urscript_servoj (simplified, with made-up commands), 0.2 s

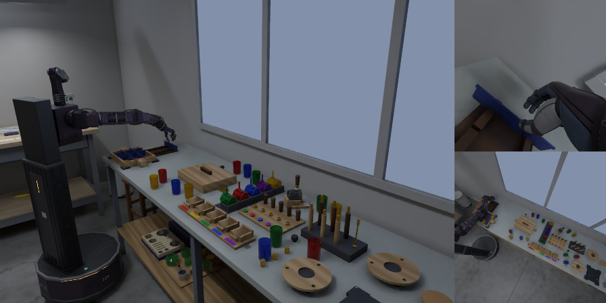R joints 85 27 -107 52 60 -47 64, 707 -224 73, 8 -3 -100, 94 -32 8, 19, tips 13 23 105, 20 56 106, 5 55 105, -8 34 55, -18 33 50. Torso joints 637. Base. Camera -991 -1868 732, 79 53 -31, 55 -83 -2
servoj([1.4894, 0.4676, -1.8603, 0.9047, 1.0394, -0.8170, 1.1117])
rq_move(194)
set_thumb([0.013, 0.023, 0.105])
set_index([0.020, 0.056, 0.106])
set_middle([0.005, 0.055, 0.105])
set_ring([-0.008, 0.034, 0.055])
set_little([-0.018, 0.033, 0.050])
set_torso([0.637])
set_base([0.000, 0.000, 0.0000])

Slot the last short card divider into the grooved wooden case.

servoj([1.4766, 0.4715, -1.8628, 0.9187, 1.0225, -0.8069, 1.1277])
rq_move(195)
set_index([0.020, 0.055, 0.106])
set_ring([-0.009, 0.034, 0.055])
set_little([-0.017, 0.032, 0.050])
